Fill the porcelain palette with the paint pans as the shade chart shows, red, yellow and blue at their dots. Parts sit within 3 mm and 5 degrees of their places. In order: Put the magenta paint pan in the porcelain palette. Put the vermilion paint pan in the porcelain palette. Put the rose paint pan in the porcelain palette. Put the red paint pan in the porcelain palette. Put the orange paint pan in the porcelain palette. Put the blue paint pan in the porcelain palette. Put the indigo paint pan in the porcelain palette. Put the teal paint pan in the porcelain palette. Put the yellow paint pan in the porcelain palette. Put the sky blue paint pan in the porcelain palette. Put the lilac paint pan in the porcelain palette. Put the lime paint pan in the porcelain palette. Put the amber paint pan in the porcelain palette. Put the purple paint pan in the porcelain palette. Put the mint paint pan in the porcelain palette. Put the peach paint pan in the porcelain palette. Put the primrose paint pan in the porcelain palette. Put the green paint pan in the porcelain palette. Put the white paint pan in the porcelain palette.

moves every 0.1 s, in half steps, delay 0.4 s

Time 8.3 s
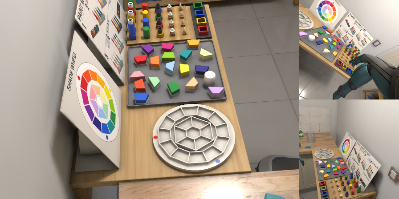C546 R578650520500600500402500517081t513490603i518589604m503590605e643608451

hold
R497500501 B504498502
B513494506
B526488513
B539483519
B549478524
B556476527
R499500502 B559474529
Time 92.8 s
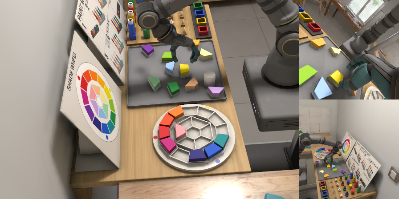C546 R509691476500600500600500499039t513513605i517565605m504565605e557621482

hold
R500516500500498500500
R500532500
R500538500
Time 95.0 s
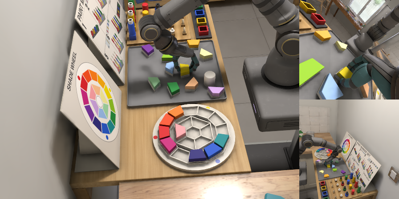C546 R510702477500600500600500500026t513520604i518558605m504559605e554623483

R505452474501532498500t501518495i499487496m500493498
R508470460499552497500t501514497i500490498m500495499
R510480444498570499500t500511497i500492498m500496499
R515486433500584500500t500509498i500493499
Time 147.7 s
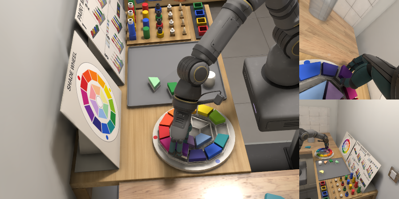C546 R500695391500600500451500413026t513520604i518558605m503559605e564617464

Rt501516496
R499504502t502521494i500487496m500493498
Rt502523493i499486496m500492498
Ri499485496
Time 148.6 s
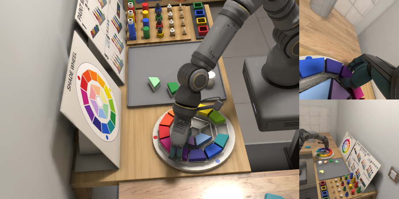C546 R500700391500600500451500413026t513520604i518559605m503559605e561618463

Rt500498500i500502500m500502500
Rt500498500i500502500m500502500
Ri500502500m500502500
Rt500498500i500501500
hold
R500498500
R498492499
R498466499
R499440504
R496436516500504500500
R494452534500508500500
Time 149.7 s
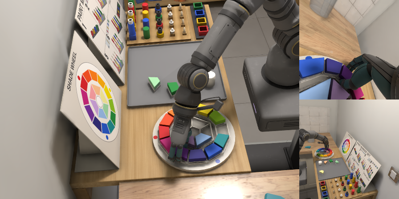C546 R500700391500600500451500413033t513517605i518562605m503563605e561618463

R488470562500516500500
R482480587500522500500
R477486613500530500500
R472492631500534500500
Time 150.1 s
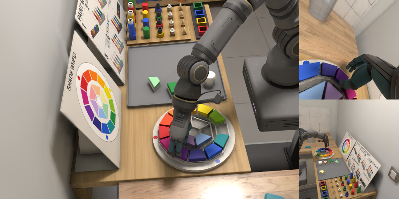C546 R500692392500600500450500413034t513516605i518562605m503563605e565616464

R471496639500536500500
R471500641500536500500
R471500641501536498500
R471500639503536499500
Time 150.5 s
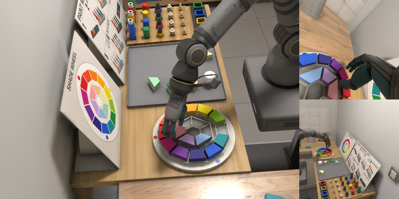C546 R497688403500600500442500419034t513516605i518562605m503563605e571613468

R471502639503536499500
R472504637502536501500
R475508623500532500500
R480510604500528500500
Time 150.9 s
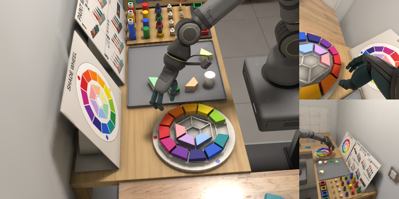C546 R491688430500600499424499436034t513516605i518562605m503563605e578610472

R485518573500520500500
R491524548500512500500
R493532523500506500500
R496536509
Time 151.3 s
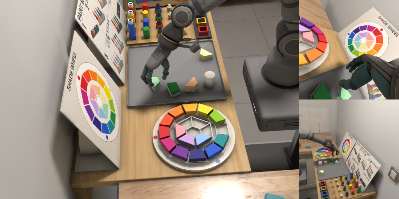C546 R486688454500600500411500454034t513516605i518562605m503563605e579610474

R499528504
hold
hold
R500500500
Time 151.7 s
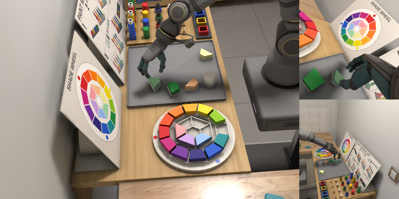C546 R484692464500600499407500462034t513516605i518562605m503563605e577611476

hold
hold
hold
R500500500
hold
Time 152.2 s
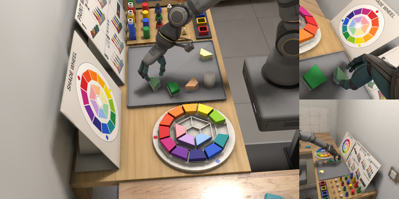C546 R484696465500600500407500463034t513516605i518562605m503563605e576611477

hold
R499516497t500498500i500502500m500502500
R499532497500502500500
R501538498i500502500
R500530500
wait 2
R499500502
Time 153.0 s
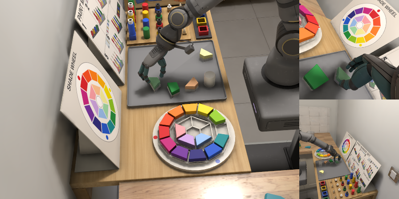C546 R484697464500600500407500463035t513515605i518563605m503563605e574612477

hold
hold
Rt500503500i500497500m501497500
Rt500506500i500495500m501495500
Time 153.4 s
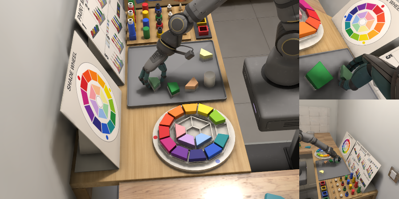C546 R484702464500600500407500464038t513514605i518564605m503564605e573612478

Ri500495500m500495500
Rt500505500i500495500m500495500
Ri500498500m500499500
Rt501515496i500490497m500495498
Rt502527490i499483494m500492497
Rt503531487i499480493m500489496
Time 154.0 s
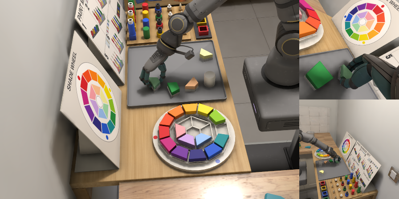C546 R484702464500600500407500464028t513519605i518560605m504560605e573612478

R499494502
R499460502i500479493m501488496
R500424500500498500500t503527489i500481493m501489496
R503418493500490500500t503523492i499483495m500490497
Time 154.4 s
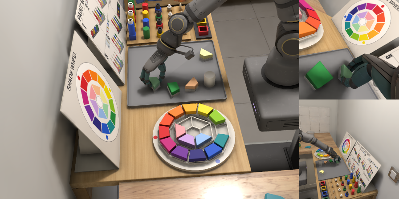C546 R484702464500600500407500464023t513522604i518558605m503558605e573612478

R510436485500478500500t502520494i498486496m500492498
R517462472500456500500t502517495i498488497m500493498
R526474460500438500500t502514496i499490497m500495498
R535484447500420500500t501512497i500492498m500496499
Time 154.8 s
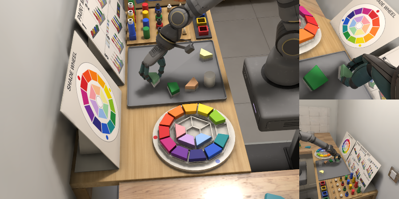C546 R484694464500600500407500463023t513522604i519557605m504558605e575611477

R538490438500408500500t501511497i500493498
R542494435500402500500t501512497i500492498
R542498433498400499500t501514496i499490497m500495498
R542498433499400497500t501517495i499488497m500494498
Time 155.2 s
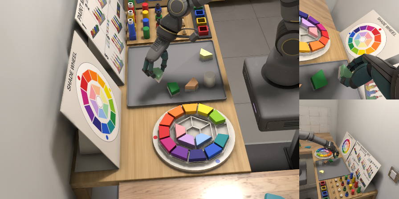C546 R488687458500600500421500438024t513521604i517558605m504558605e579610476

R542500433499400497500t502518495m500493498
R542500435500400500500t502520494i500487497m500493498
R544500435500400500500i500487496
R544500435500402500500t501519494e444530496
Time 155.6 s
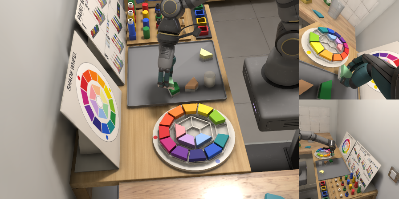C546 R495686447500600500470500405024t513521604i518558605m504558605e575611477

R542500433501402498500t501517495i499489497m500494498
R542500435498402499500
R542498435498400499500t501516495i500490497
R544500435500400500500m500495498
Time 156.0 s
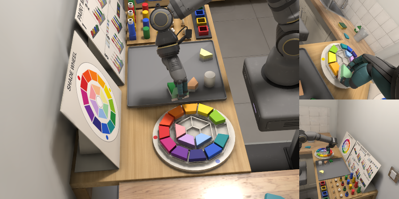C546 R502686436500600500524500403023t513522604i518557605m503558605e565615477

R542500435500404500500
R537504441500414500500
R531506452500428500500t502518495i499488497m501494498
R523510466500450500500t502520494m501493498
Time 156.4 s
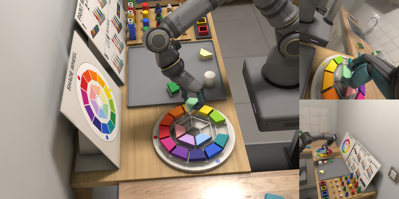C546 R511686423500600500581500442024t513521604i518557605m503558605e555621474

R517514478500468500500i499487496
R508526490500484500500m500493498
R503536499t502519494i500488496
R499530502
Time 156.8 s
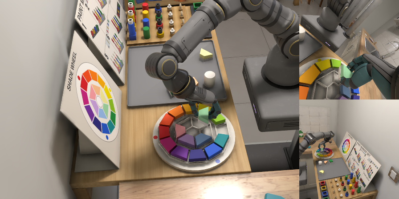C546 R518687412500600500599500490024t513521604i518557605m504558605e549628465

Rt502518495i500489497m500494498
hold
hold
hold
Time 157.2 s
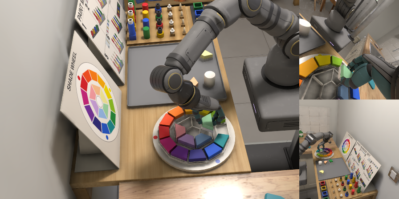C546 R519692410500600500600500501023t513521604i518557605m504558605e547630462

hold
hold
R501498503t501517495
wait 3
R499504502500498500500
R499512502500496500500
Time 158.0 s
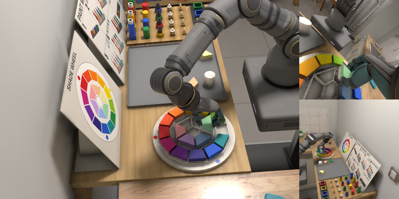C546 R519693410500600500600500500024t513521604i518557605m504558605e547631462

R499520502
R499524502
R500524500
R500522500
R501518503
R499514502
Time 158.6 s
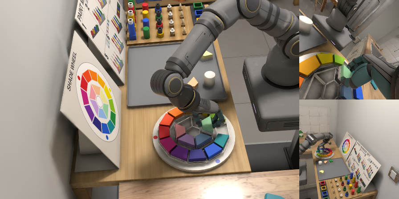C546 R519695410500600500600500502024t513521604i518557605m504558605e546631461

hold
hold
hold
Rt501513497i499492498m500496499
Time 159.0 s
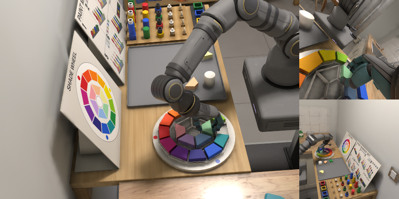C546 R519699410500600500600500502024t513521604i518557605m504558605e545632461

Rt500504499i500497499m500499499
Rt500499500i500501500m500501500
Rt500499500i500501500m500501500
Rt500499500i500502500m500502500
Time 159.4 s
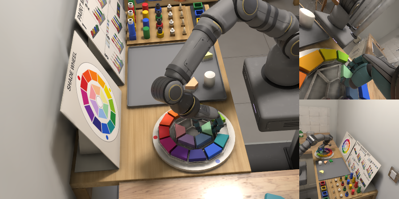C546 R519700410500600500600500502024t513521604i518557605m504558605e545633461

Rt500498500i500502500m500503500
Rt500494500i500505500m500505500
Rt500495500
hold
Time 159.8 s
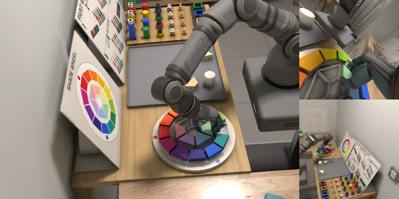C546 R519700410500600500600500502027t513519605i518559605m503559605e545633461

Rt500499500
R501494503
R501466503
R500438504
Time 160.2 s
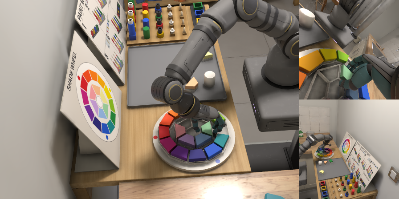C546 R519700410500600500600500502036t513515605i518563605m503564605e545633461

R498434516498506499500
R498452533498514499500
R496472562500524500500
R493480587500534500500
R489486614501544498500
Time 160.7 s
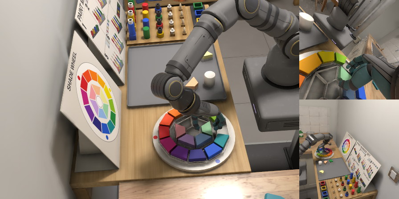C546 R519697410500600500600500502038t513514604i518564605m503565605e546631462

R490492629501552498500
R489498637501556498500
R492502636500554500500
R490506622500548500500
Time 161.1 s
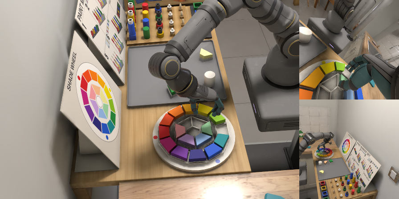C546 R519689419500600500599500489038t513514604i518564605m503565605e551625468

R492510602500540500500
R494518573503528499500
R497524548503518499500
R497532525
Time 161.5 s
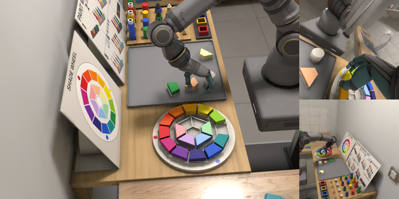C546 R517688443500600500590500457038t513514604i518564605m503565605e561618479

R498536510500504500500
R499528502
hold
hold
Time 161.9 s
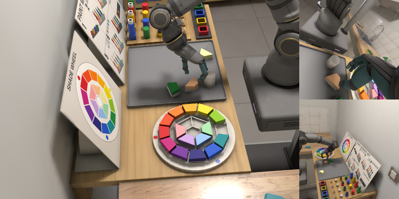C546 R516691458500600500580500440038t513514604i518564605m503565605e564617483

hold
hold
hold
R500518500
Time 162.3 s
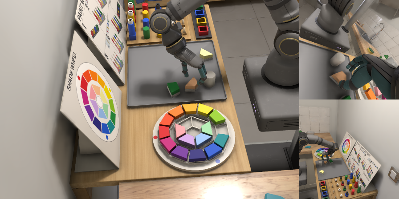C546 R515696459501600500579500438038t513514604i518564605m503565605e563618484

R500534500500502500500
R500540500
R499530502
hold
R499506502
hold
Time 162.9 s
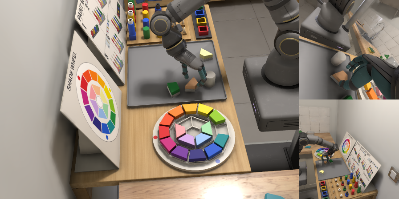C546 R515698459500600500579500438038t513514604i518564605m503565605e562618484

hold
Rt500505500i500495500m500495500
hold
Rt500505500i500495500m500495500
